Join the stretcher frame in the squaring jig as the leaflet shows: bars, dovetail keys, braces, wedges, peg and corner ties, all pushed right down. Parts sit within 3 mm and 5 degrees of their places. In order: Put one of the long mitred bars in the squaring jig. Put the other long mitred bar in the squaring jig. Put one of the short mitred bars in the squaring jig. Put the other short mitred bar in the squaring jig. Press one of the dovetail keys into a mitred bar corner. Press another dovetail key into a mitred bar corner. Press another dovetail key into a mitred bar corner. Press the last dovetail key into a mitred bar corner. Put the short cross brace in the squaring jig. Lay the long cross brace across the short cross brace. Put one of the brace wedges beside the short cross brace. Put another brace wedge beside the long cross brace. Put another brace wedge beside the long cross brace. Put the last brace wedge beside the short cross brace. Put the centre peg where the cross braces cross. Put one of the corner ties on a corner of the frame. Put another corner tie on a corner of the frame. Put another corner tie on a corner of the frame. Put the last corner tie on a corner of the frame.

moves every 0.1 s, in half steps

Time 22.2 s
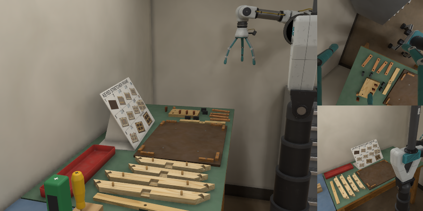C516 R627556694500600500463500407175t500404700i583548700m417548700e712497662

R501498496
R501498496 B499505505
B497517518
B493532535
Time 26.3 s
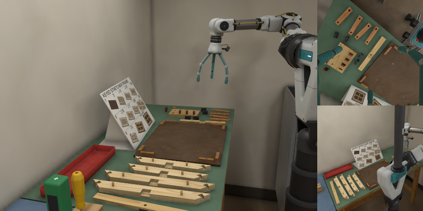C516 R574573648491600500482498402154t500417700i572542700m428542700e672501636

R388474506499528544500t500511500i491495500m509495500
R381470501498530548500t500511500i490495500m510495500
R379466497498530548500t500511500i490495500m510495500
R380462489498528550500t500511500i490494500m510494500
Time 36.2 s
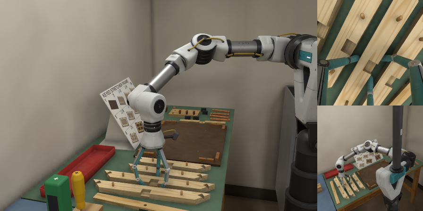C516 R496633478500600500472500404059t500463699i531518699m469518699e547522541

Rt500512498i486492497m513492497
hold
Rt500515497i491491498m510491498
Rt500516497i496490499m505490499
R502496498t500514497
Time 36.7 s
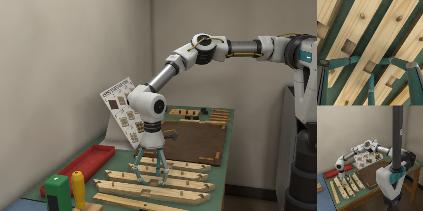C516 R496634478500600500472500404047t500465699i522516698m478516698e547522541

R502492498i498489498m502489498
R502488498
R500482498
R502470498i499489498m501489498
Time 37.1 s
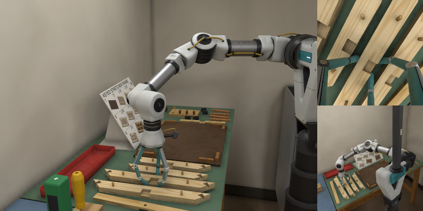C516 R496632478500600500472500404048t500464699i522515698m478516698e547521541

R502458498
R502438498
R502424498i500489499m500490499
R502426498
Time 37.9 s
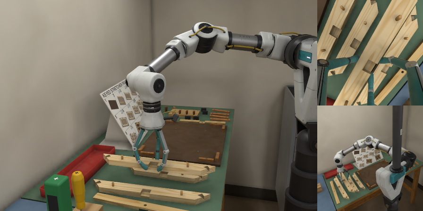C516 R496617478500600500472500404048t500463699i523515698m478515698e548511544

hold
R505496511500492500500
R509498525500484500500
R516496552500470500500
R523498575500460500500
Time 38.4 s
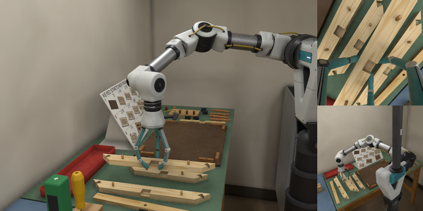C516 R497617482500600500480500402048t500463699i523515698m478515698e548510548

R528496598502448500500
R532496613502440498500
R531496623502434498500
R528498628500434498500
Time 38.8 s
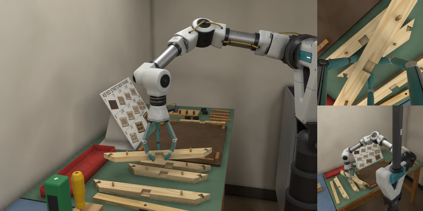C516 R502616500500600500512500401048t500463699i523515698m478515698e550506566

R524498632500436500500
R522496632502438500500
R516496633502442498500e541496604
R512496632502444498500e546504602
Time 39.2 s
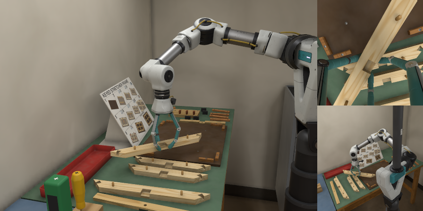C516 R505616523500600500547500412048t500463699i523515698m478515698e557505585

R506498634502448498500e548524603
R504498633502450498500e552534601
R500498633502452500500e555530593
R495496634502454500500e554520581
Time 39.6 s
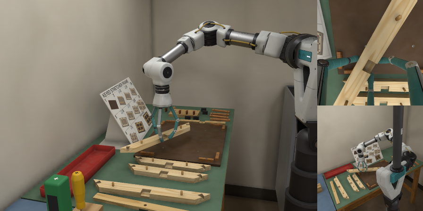C516 R506617546500600500571500430048t500463699i523515698m478515698e565509602

R496496632502454500500e555514573
R496496632502454500500e552514565
R494496632502456500500e551514559
R494496628502458500500e548516552
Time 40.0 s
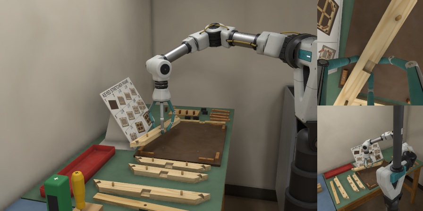C516 R505616569500600501587500451048t500463699i523515698m478515698e574511614

R496502614502462500500e541520543
R499510593502468500500e530522532
R499524560502478500500e518520518
R498536532
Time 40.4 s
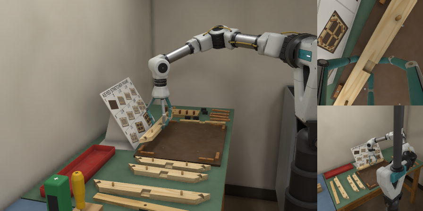C516 R504618586500600501595500469048t500463699i523515698m478515698e580514620

R501542512500494500500
R502538502
R502524498500500502500
hold
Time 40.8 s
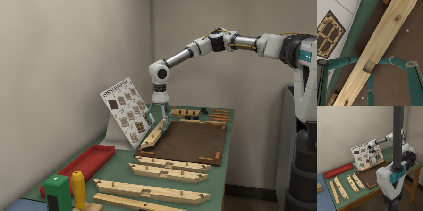C516 R503625588500600501596500472048t500463699i523515698m478515698e579518620

hold
hold
hold
R502506498
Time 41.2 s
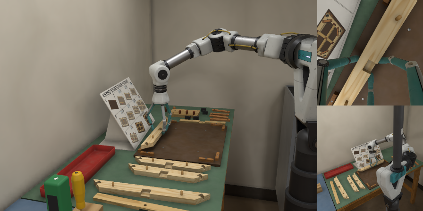C516 R503626588500600501596501471048t500463699i523515698m478515698e580518620

R502514498
R502522496
R500522498
R498514498
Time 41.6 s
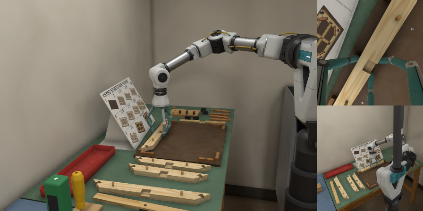C516 R503629588500600501596501471048t500463699i523515698m478515698e579520619

R498506500
R498500498
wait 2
R500498498t500512498i499494499m500494500
Rt500504500i500497500m500497500
Rt500499500i501500500m499500500
Rt500498500m499500500
Rt500498500i502500500m498500500
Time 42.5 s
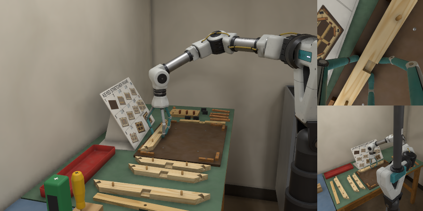C516 R503631588500600501596501471050t500462699i523516699m477517698e578520619

Rt500498500i503500500m497500500
Rt500495500i508503500m492503500
Rt500495500i514505501m486505501
Rt500497500m485505501
Rt500501500i506502501m487504501
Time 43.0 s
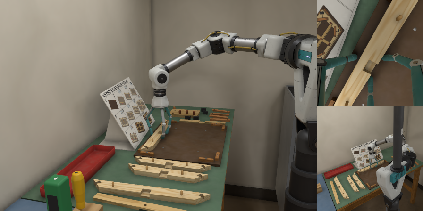C516 R503630588499600501596501471072t500456699i536521699m465521699e578520619

R504496499
R502482498i499500500
R502462496
R501430494500498500500m503499500
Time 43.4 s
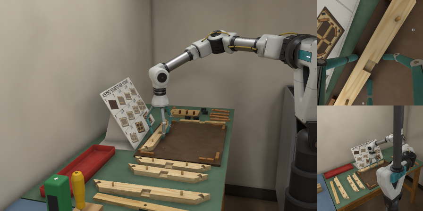C516 R503628588499600501596501471077t500458699i537521700m457523699e579519619

R502412486500496500500t500503500i498499500m502500500
R497418455500484500500t500508500i493496500m507497500
R496442419500470500500t500512500i490494500m511495500e475470473
R490470384500456498500t500510500i491494500m511494500
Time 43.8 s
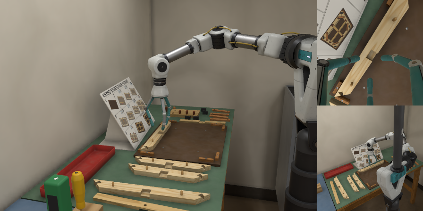C516 R502616583499600501598501479062t500466699i531518700m464520699e579514619

R488486368500450498500t500505500i496497500m510494500
R489496360500448498500t500503499i496498499m503498499
R490498358500446500500t500508498i491495497m507496498
R489496358500446500500t500499500i499500500m501500500
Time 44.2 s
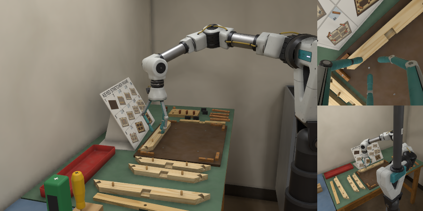C516 R500615563500600501600500504047t500472699i525514699m473516699e569512608

R489498358498446500500t500502500i496498500m506497500
R489498358498446500500t500496501i504502501m500500501e446510419
R489498360498446500500i503501501e447508411
R489496358500446502500
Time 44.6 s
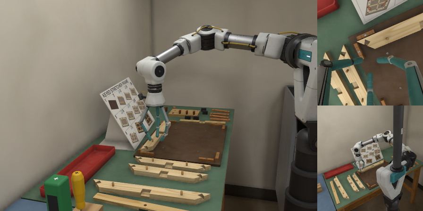C516 R498615539500600500593500536041t500473699i523513699m477514699e559513594

R491498360500448502500
R489498360500448502500
R489498360498446500500
R489498358498446500500
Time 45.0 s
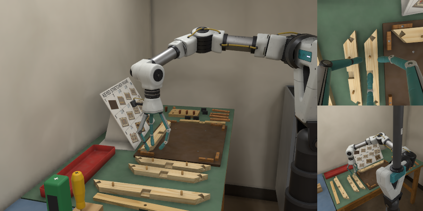C516 R495614513500600500575500566044t500472699i525514700m476514699e552515577

R491500358500446500500
R489498358500448502500
R489498360500448502500
R489498364500448500500
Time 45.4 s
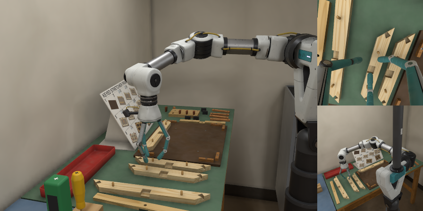C516 R493615492501600500555499584044t500472699i525514700m476514699e547520556

R492500372500450500500
R495516397500460500500
R497532425498472502500
R499544462
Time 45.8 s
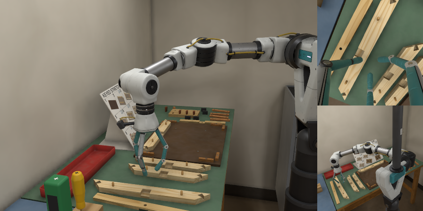C516 R492617470501600500528499596044t500472699i525514700m476514699e547526538

R500544484500494502500
R500530496
hold
hold
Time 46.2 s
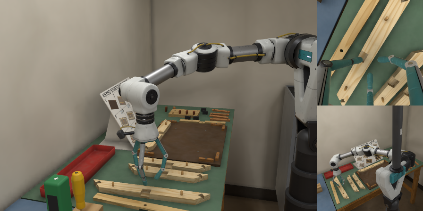C516 R491623468501600500526499597044t500472699i525514700m476514699e547529535

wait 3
R502498500
hold
hold
R504512500
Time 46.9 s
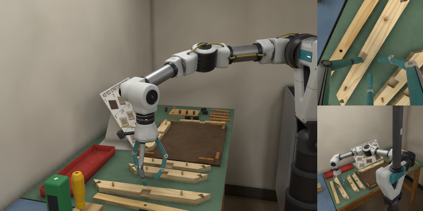C516 R491623469500600500526500597044t500472699i525514700m476514699e547529535

R504526500500500502500
R504538500
R502538498
R502530498
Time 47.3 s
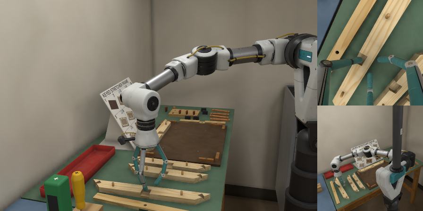C516 R491629469500600500526500597044t500472699i525514700m476514699e548532535

R504520499
R502510498
hold
R502500498
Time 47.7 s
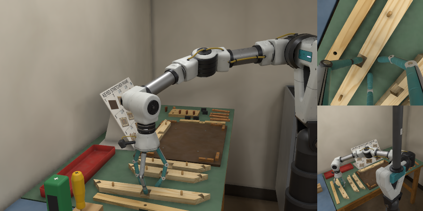C516 R491631469500600500526500597044t500472699i525514700m476514699e548534534

Rt500502501i497499500m502499501
Rt500504501i495498500m504498501
Rt500505500i495498500m504498500
Rt500506500i495497500m505497500
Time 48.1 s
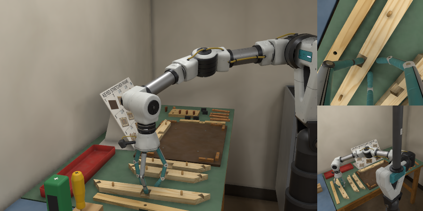C516 R491631469500600500526500597035t500476700i520512700m479512700e548534535

Rt500505499i495497499m505497499
Rt500508498i490494497m510494497
Ri492495497
Rt500509497i492495497m509494497
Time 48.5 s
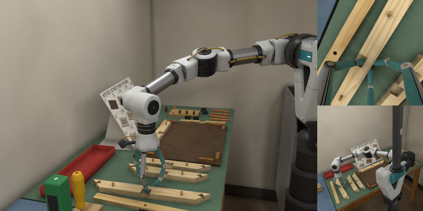C516 R491631469500600500526500597022t500480699i512509698m487509698e548534535

Ri496495498m505495498
R502496498t500510498i496494499m504494499
R502492498t500510498i497493499m502493499
R502486498i498493499
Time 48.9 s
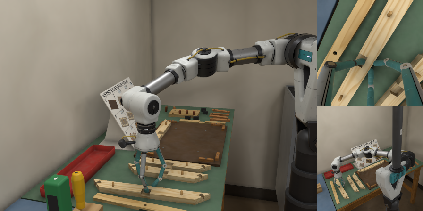C516 R491631469500600500526500597020t500480699i511509698m489509698e548534535

R502482498
R502470498t500509498i495495498m506495498
R502458498
R502438498
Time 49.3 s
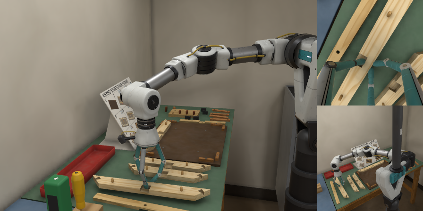C516 R491627469500600500526500597018t500480700i510509698m491509698e547532535

R502426498t500510497m503494498
R502428498e499458506
R504442499e500464502
R502466498
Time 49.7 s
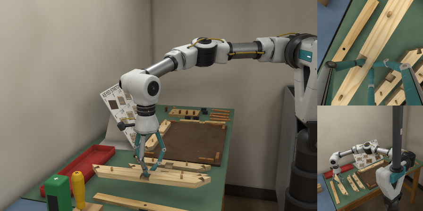C516 R491616469499600500526500597018t500480699i509509698m491509698e547525537

R502482498
hold
hold
R511496509498506500500
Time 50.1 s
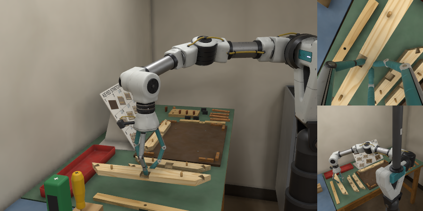C516 R491615469500600500526500597018t500480699i509509698m491509698e547523537

R523496525498512500500
R542496550498522500500
R558498570500532500500
R574496590500540500500
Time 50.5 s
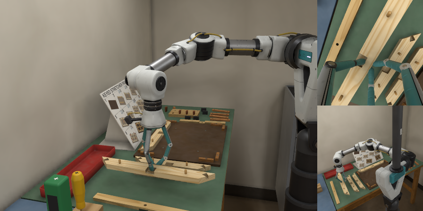C516 R497615476499600499536501593018t500480699i509509698m491509698e547520548

R582498601500546500500
R588496606498550500500
R589496608500550500500
R590496606500550500500
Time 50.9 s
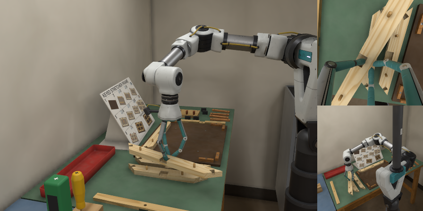C516 R512615496498600499563502578018t500480699i509509698m491509698e550513570

R590496606500550498500e540468612
R590498606500550498500e547466609
R588496606500550498500
R590498606500550500500
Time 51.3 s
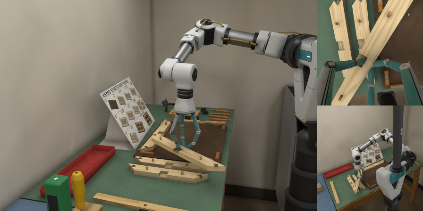C516 R527614514497600499583503556018t500480699i509509698m491509698e558507588

R590496604500550500500
R590496606500550500500
R588496606500550500500
R588498606502550500500e585490597
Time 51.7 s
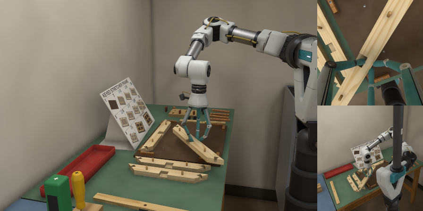C516 R540614530496600499594504533018t500480699i509509698m491509698e570504606

R588498604502550498500e594508602
R588496604502550498500e606526604
R588496604502550500500e622538608
R588498606502550500500e638552606
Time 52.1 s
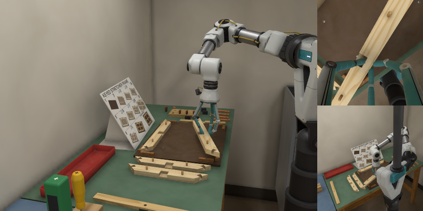C516 R554614548496600500600504504017t500480699i509509698m491509698e587507624

R586498601502548500500e649554597
R577502590502542500500e640554576
R564508572502534500500e624556558
R542522548502524500500
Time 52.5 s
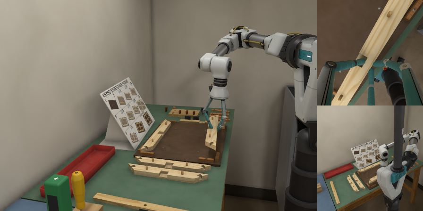C516 R568615565495600501598505478017t500480699i509509698m491509698e610515638

R525536525502514498500
R511542509
R504540500
R502526498
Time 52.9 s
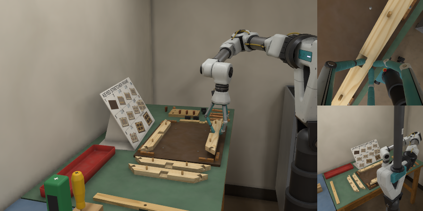C516 R571622568497600502596504472017t500480699i509509698m491509698e614520639

hold
hold
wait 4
R500498496
hold
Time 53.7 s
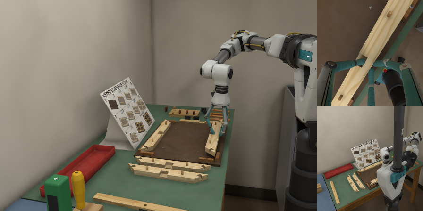C516 R571624569497600502596504472017t500480699i509509698m491509698e613521639

hold
R502496496
hold
hold
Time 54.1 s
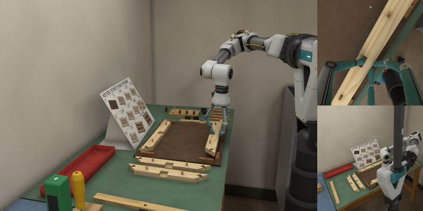C516 R571624568497600502596504472017t500480699i509509698m491509698e613521639

R502504496500502504500
R502512496
R502520496
R502520498502500502500
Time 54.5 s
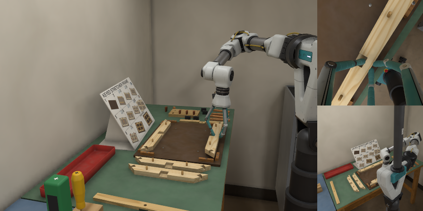C516 R571626568495600502596505472017t500480699i509509698m491509698e613522639

R502516496
R504512497
R507506495
hold
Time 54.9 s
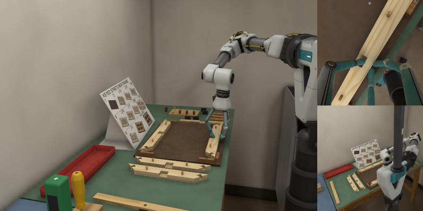C516 R571628568494600503596506472017t500480700i509509697m491508697e612522639

R504498497
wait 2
R504498497t500505498i499498499m502498499
Rt500501500i500501500m500501500
Rt500499500i501501500m499501500
Rt500499500i502501500m498501500
Rt500499499i503501500m497501500
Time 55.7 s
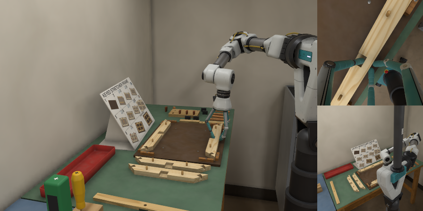C516 R571629568494600503596506472021t500477700i510509697m490509697e612523639

Rt500498499i503501500m497501500
Rt500493500i510504501m490504501
Ri510504502m490504502
Rt500497501i509503502m491503502
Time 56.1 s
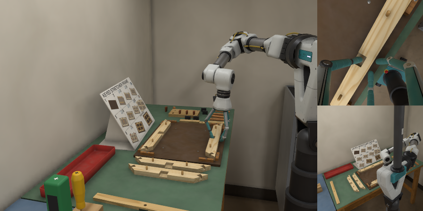C516 R572629568494600503596506472039t500470700i520513699m480513699e612523639

Rt500502500i505501501m495501501
R500488498
R502470498
R499446494500502500500t500495500i505503500m495503500
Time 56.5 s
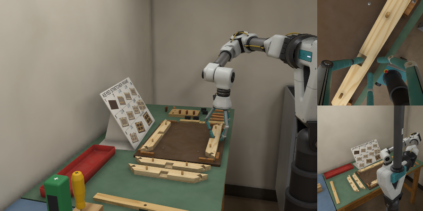C516 R571626568494600503596506472042t500472700i523514699m477514699e613522639

R494420487500504500500t500489500i510506500m490506500e519474506
R476422469500518500500t500485500i514508500m486508500e479466491
R449442439500534500500t500489500e421462468
R426472412498552498500t500494500e371470438
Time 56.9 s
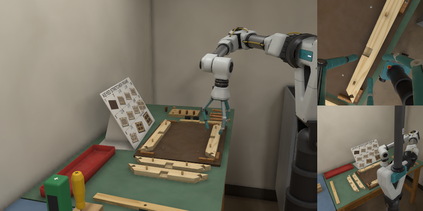C516 R566615562495600503592506460074t500457700i537522699m463522699e609517637

R410490394498560498500e354478423
R407496390498564498500e360486412
R409498388498566498500e373494406
R409498390498566500500
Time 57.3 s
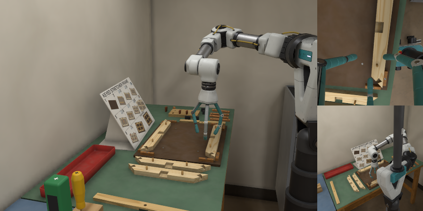C516 R553614547498600504574505433075t500456700i538522699m462522699e583513622

R409498390496566500500
R409498392496566501500
R409498392496566501500
R409498392498564502500e428512400
